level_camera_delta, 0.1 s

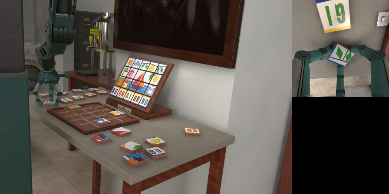R -429 378 1303, 0 100 0, 11 0 -99, 55, tips 0 -33 152, 32 19 152, -32 19 152. Base. Camera 1195, 2 24 97, 100 -6 0

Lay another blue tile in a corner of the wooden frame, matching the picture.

R500486500500500500485t500507498i488493497m512493497 B500500500
